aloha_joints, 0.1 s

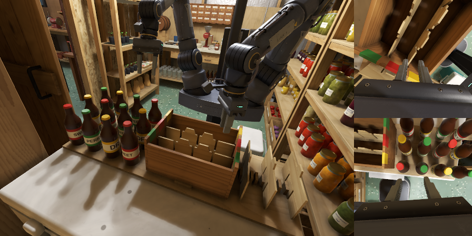R joints 15 -7 10 115 -17 54 -10, 381 -289 289, 29 5 -96, 18 -98 0, 49. L joints -22 38 1 90 -22 61 -28, 484 64 184, 1 0 -100, -89 -45 -1, 23. Torso joints 582. Base. Camera 979 64 500, -80 -28 -53, -36 93 5
[-0.375, 0.670, 0.018, 1.574, -0.391, 1.062, -0.496, 0.21, 0.255, -0.127, 0.168, 2.005, -0.289, 0.951, -0.182, 0.45, 0.582, 0.000, 0.000, 0.000]

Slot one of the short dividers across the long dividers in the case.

[-0.379, 0.650, -0.056, 1.594, -0.353, 1.041, -0.284, 0.21, 0.255, -0.128, 0.169, 2.005, -0.290, 0.950, -0.181, 0.45, 0.582, 0.000, 0.000, 0.000]
